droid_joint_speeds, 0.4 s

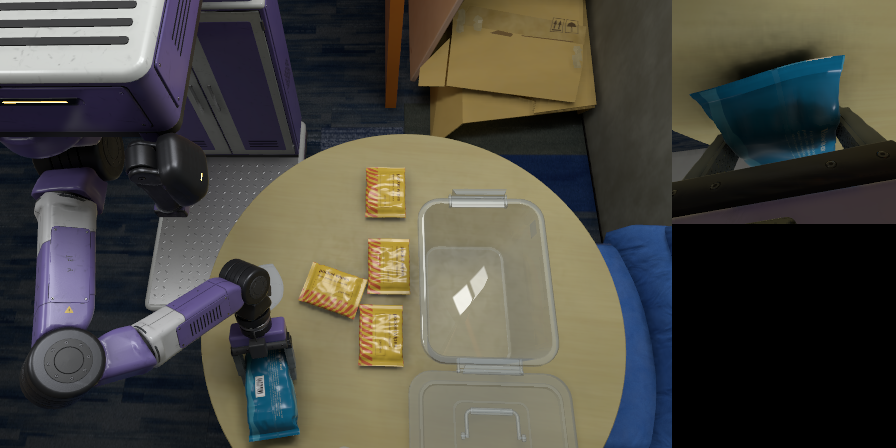R joints -6 96 -127 130 -137 83 -41, 646 301 23, 57 9 -82, -17 99 -1, 91. Torso joints 328. Camera 773 517 1209, -38 -7 -92, -3 100 -6

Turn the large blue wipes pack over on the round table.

[0.01, 0.01, 0.01, 0.01, 0.01, 0.00, 0.00, 0.30, 0.000]
